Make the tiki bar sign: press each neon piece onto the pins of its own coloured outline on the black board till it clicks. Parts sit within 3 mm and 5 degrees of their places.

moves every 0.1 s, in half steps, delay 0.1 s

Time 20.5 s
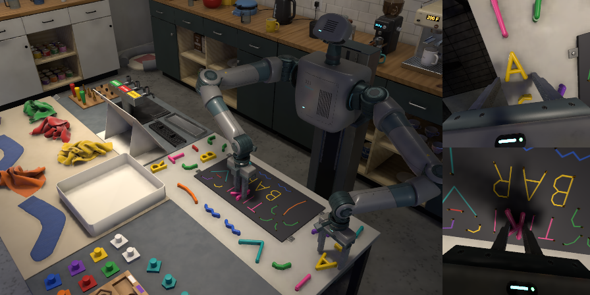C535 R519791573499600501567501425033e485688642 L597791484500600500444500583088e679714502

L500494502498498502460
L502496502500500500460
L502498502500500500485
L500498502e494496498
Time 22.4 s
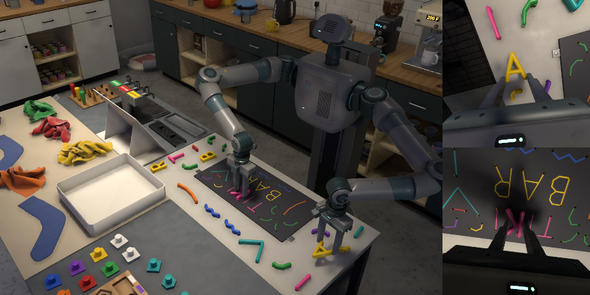C535 R518786572499600500564501423040e485684643 L592780495500600499443500582060e676710501

R455470469500554500500 L437492647502496500500
R445478461498566500500 L437496649502494500500e408518494
R443486459498576500500 L435498651
R441492457498582500500 L435498651500494500500
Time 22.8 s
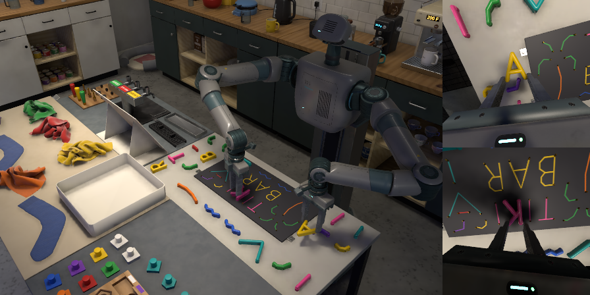C535 R511781567500600501536501407040e486683642 L581778520500600500441500581060e661714500

R441494457500584500500e515510472 L435498651
R441498457500584500500e517508472 L437498649502494500500
R441500457498584500500 L437498649
R441504457498582502500 L437498649502494500500
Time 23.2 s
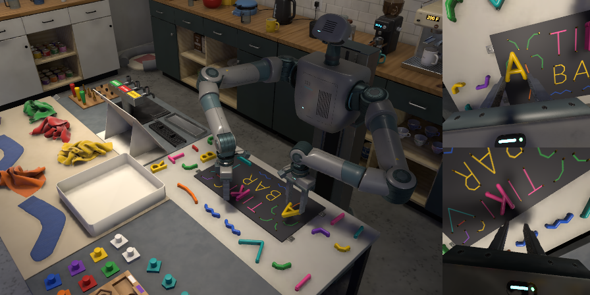C535 R500781559500600501487501401040e488684637 L569778545500600499438501579060e638718502

R443506457498582502500 L437498651
R447510463498576502500 L437500651500494502500
R455514469498566502500 L437502647e355516567
R466516477498552502500 L443506635500496502500e367490565
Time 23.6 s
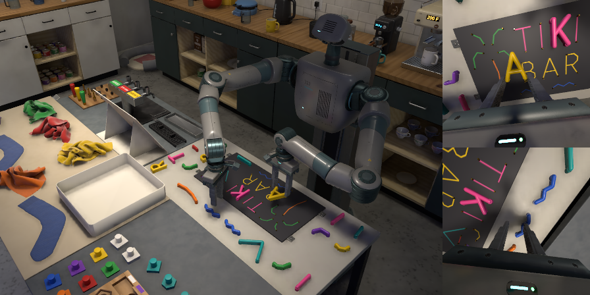C535 R491782552500600501443501418040e491688632 L558779570500600500436500577060e612723511

R478516484500538500500 L450512617500496500500e387486560
R488510492500524500500 L464520591e419500552
R496504498 L475524563e451516539
L487518536502498502500e476516522
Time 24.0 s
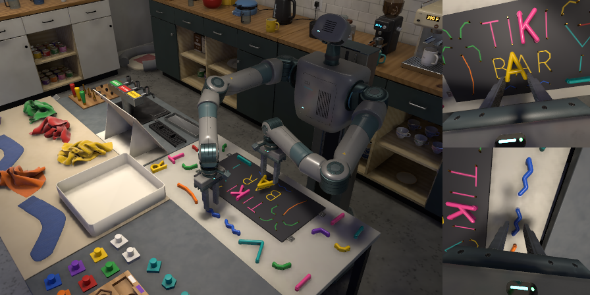C535 R487785549501600501426501433040e493690629 L550781589501600499434501575060e596722521

hold
hold
hold
hold
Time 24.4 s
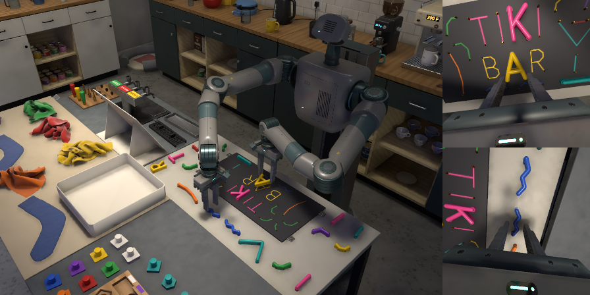C535 R487785549500600500426501433040e493690629 L549783593500600500434500575060e594723522

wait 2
L502500500
R504498502 L504500498
hold
L502498500
hold
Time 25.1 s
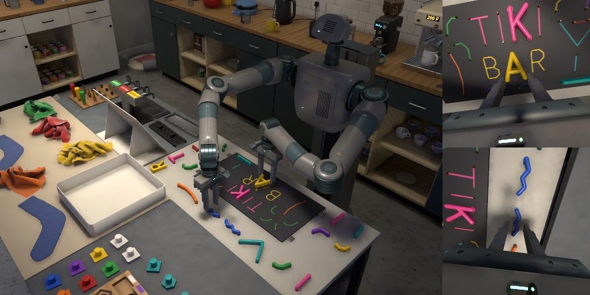C535 R487785549500600500426501433040e493690630 L549783592500600500434500575060e595723522

hold
R502512502 L500508502
R502526502498500502500 L502518502498500500500
R502536502 L502526502
R502534502 L502526502
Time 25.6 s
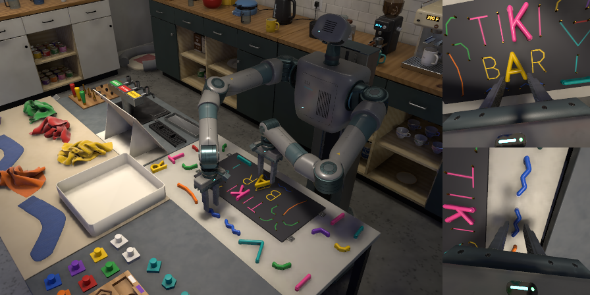C535 R487788549500600500426500433040e493692629 L549785592500600500434500575060e595725522

R502526502 L500528502
R502516502 L500530502
R502508502 L502530502
R500504502500500500466 L502536502
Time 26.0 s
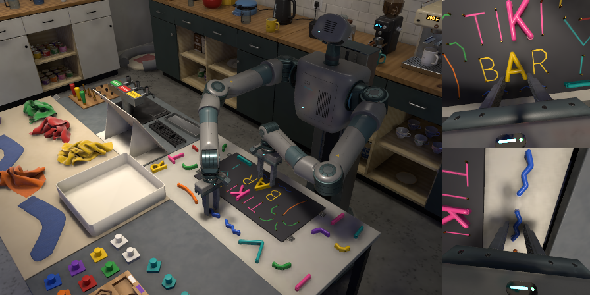C535 R487792549499600500426499433040e493695629 L549789592499600499434500575060e596726523

L502538500
R498500500
L502520502
L502508502
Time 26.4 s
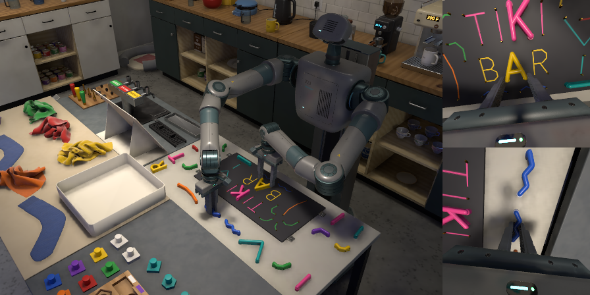C535 R488792549499600500426499433017e494695629 L549789592499600499434500575061e596727523

L502504502
hold
hold
hold
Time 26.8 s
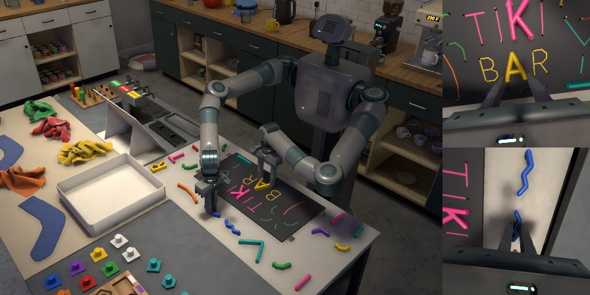C535 R487792549500600500426500433017e494695629 L549789592500600499434500575060e596727523

L502502502500500500511
hold
L502498502
R500496502 L502492502
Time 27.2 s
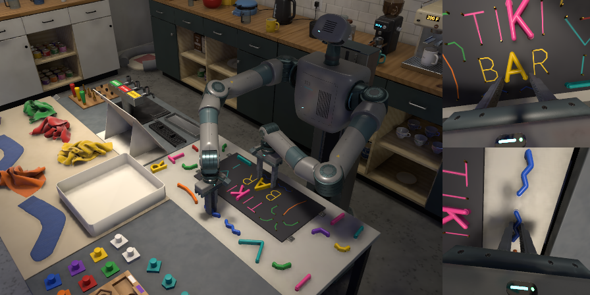C535 R487792549500600500426499433017e493695629 L549790592500600500434500575071e596727523

R502480502 L502478500
R504460506 L506462498
R520440520 L528452479
R539432537 L555450457
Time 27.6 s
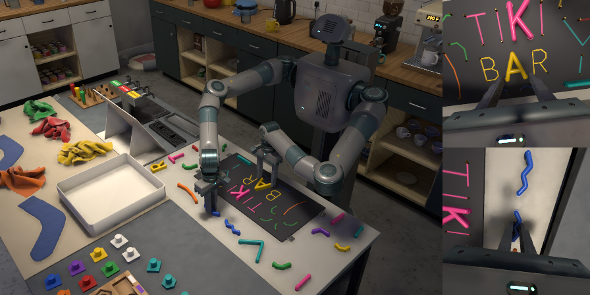C535 R487789549500600500426499433017e492691630 L549786592500600500434500575071e596724521

R569442565e473430549 L585460430
R592458586500502498500 L606474414500502500461
R608478602 L616486404
R614490608502504498500 L620494402500502498500e659476431
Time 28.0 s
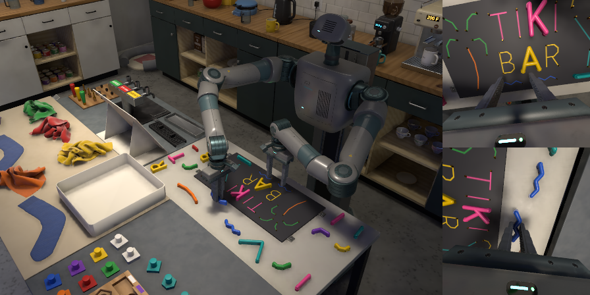C535 R499780560499600499426498433017e487679640 L563780580499600500434499575053e615720509

R616496610 L620498402500502498500
R614498610502504498500e493462530 L620500402500502498500
R614500610 L620500402500502498500
R616500610502504498500 L620500402
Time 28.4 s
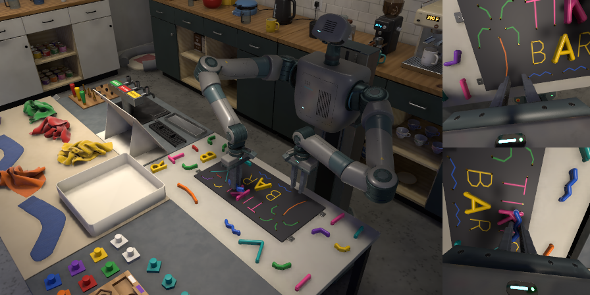C535 R518779578499600499424498435017e485671647 L584779563499600500435499576032e646716500

R614502612 L618500400500502498500
R612504610e508488494 L614504400500504498500
R602510600502502498500e512494484 L604510410
R590518586e512506476 L595516426
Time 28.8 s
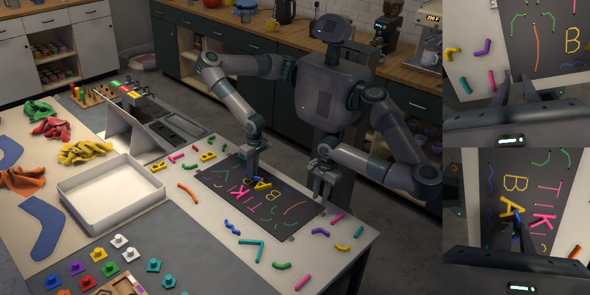C535 R537780596499600499423499436017e486668647 L604780545500600501437499577032e680710502

R567526565502502498500 L573524449
R547528547 L549526465
R525520528500502500500 L526520481
hold
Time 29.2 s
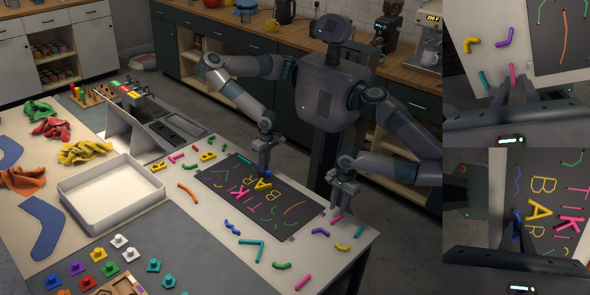C535 R548784607500600500423500437017e487671643 L616784536500600501437499578032e695708506

hold
R502500502
hold
hold
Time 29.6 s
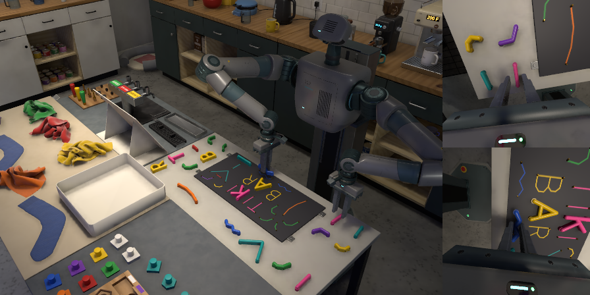C535 R549785608499600500422499437017e487672643 L617785536500600500437500578032e696708506

hold
hold
R498500502 L498498504
hold
hold
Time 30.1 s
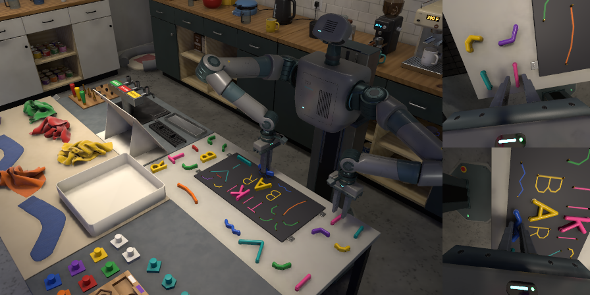C535 R549785608499600500422499437017e487672643 L617785536500600500437500578032e695708506

hold
hold
R500508502 L500512502498502500500
R500518502 L500526502
R500526502500502500500 L500536502
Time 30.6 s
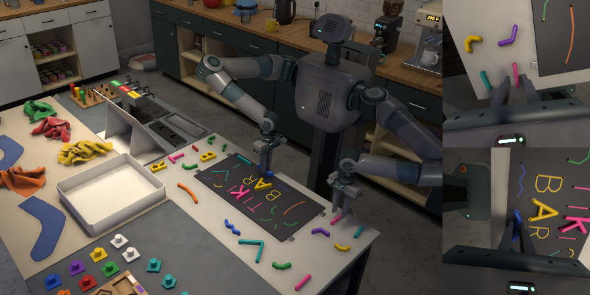C535 R549786607499600500422499437017e487673643 L616787536500600500437500578032e695709506

R500526502 L502534502
R500528504 L502526502
R500530504498500502500 L500518502
R500532504496500504500
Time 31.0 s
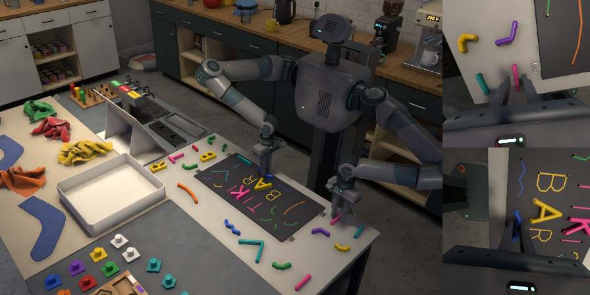C535 R549790607499600500422499438017e487677642 L617792536500600500438500578032e695711506

R500534504 L498504502500500500467
R500536504
Re500522492 L498498502
R500520504
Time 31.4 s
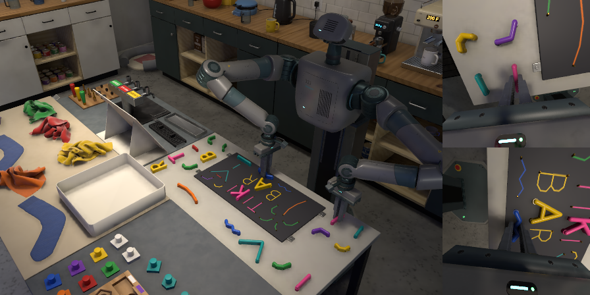C535 R549791607497600497422496438017e487678641 L617793536500600500438500578010e694712506

R500508504
R500504504
hold
hold
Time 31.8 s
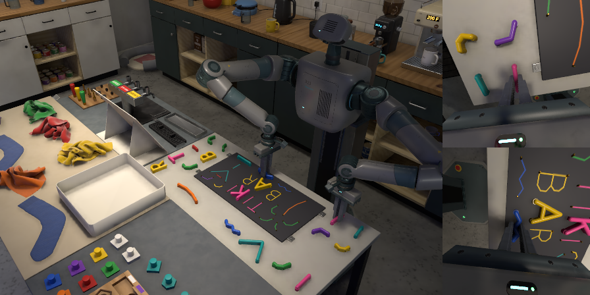C535 R549791607497600498422496438017e487677641 L616793536500600500438500578010e694712506

hold
R500502504502500500510 L502480502
R500502504502500500508 L498460504
R500498502 L480438508e476478488
R500492502 L456430517
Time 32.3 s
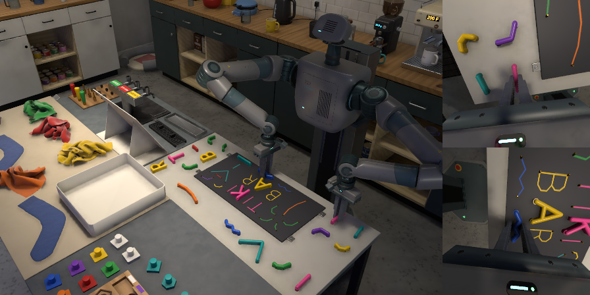C535 R549791608497600498422497438025e487677640 L616789536500600500438500578010e694710506

R500478502 L419440530
R496464504 L387458540500498500500
R474450517 L367478547
R445446531e472446579 L361488551e322526486
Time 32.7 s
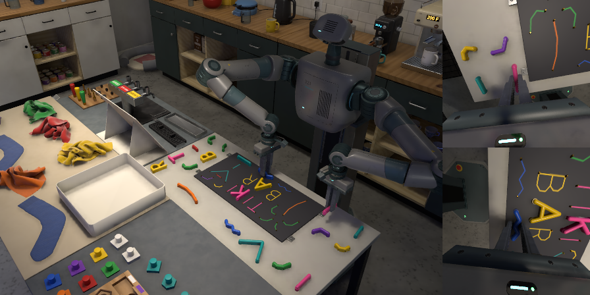C535 R548787608497600498422497438025e487673643 L602780541500600500437500578010e673711500

R411454550500502498500e456452619 L359494553500498500500e324520496
R387468562500504498540e447472649 L359496553e330516507
R371484573500504498540e440514677 L359498551e338514517
R367494575500504498540e442550693 L359498551498498502500
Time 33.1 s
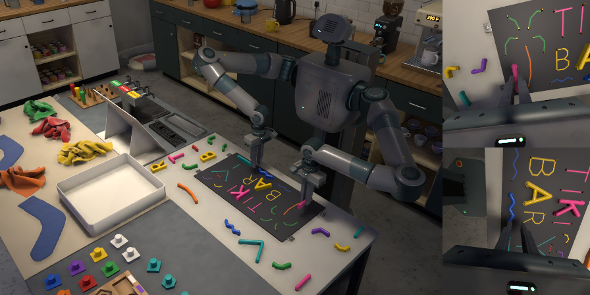C535 R533780615498600498421498439046e478667667 L578779549501600500436501577010e643714500

R363500575502506500540e456554687 L359500551
R363500575502506500533e476552675 L359498551498498502500
R365500575502506500500e491546660 L359500549500498502500
R369502573502506500500 L363504547
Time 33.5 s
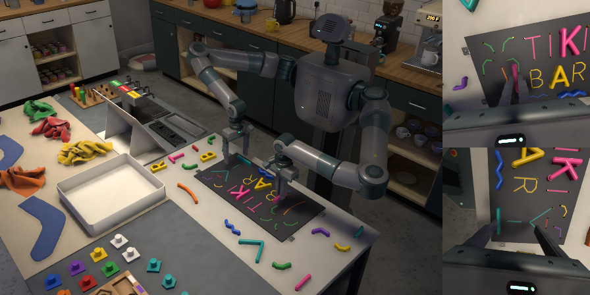C535 R509780628500600499419499441104e472676699 L553779557501600500435501576010e617715507

R379506566502504500500 L375512545500498502500
R395510558502504500500 L393520538
R419514544e507528564 L421528528
R443518531e505534540 L448530517500498504500
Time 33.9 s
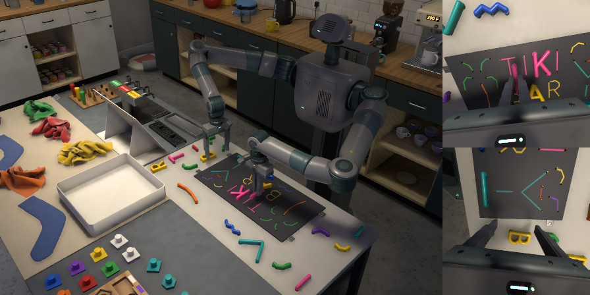C535 R489781639501600500418500443104e473681717 L532781564502600500435501576010e599717517

R468512517e502528522 L474522509
R488506508
hold
L502498500
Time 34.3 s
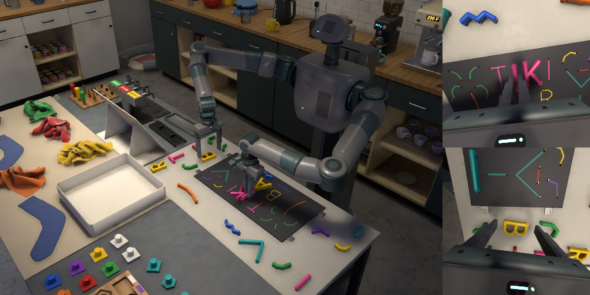C535 R483783642500600500418500443104e474685721 L527785566500600500434500575010e597719519

R502498500
hold
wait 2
R504496498 L506498498
R506496496
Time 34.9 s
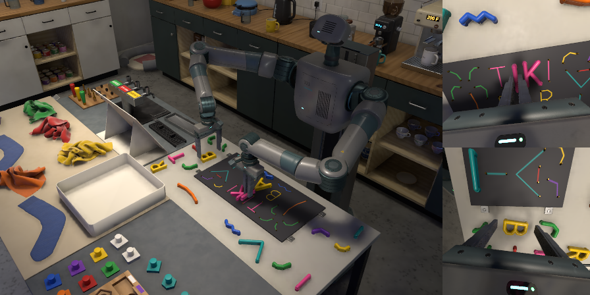C535 R483783642500600500418500443104e474685721 L527785566500600500434500575010e597719519

hold
R504498498
L502500498
hold
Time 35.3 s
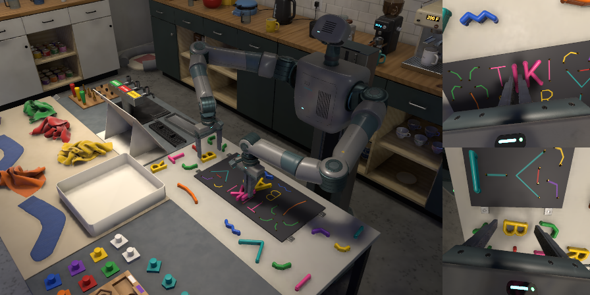C535 R483783641500600500418500443104e474685720 L527785566500600500434500575010e598719518

hold
R502504500500502500500 L502508500
R502510502 L504518500
R502516502 L504524500
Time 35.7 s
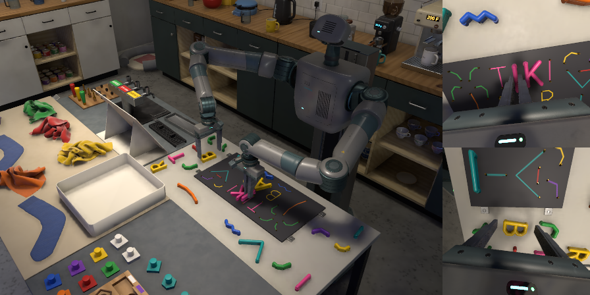C535 R483784641500600500417500444104e474685720 L527787566500600500434500575010e598720519

R502518502 L502524500
R502518500 L502530500
R502518500 L502536500
R504518500 L502536500
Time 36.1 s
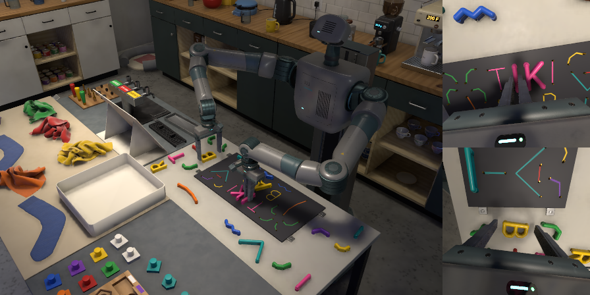C535 R483787642500600500417500444104e473687719 L527791566500600500434500575010e598722519

R502516500 L502540500
R500514498 L502542500
R498512496
L504526500
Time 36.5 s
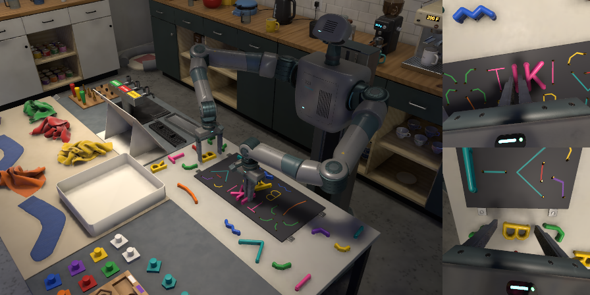C535 R484790642500600500417500444104e473688718 L527791566500600499434500575010e598723519

L504510500
L504506500
R502496500500502500460
hold
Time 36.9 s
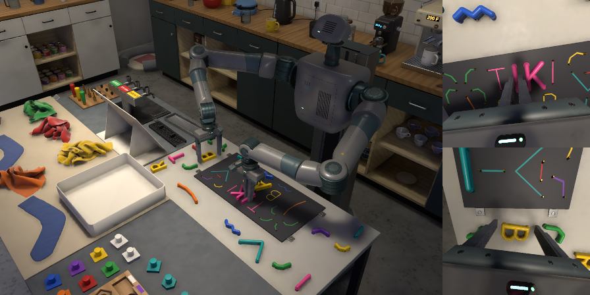C535 R483791642500600500417500444102e473689719 L527791566500600500434500575010e598723519

hold
R502498500
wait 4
L502504500500500500510
R502494500 L502502500500500500507
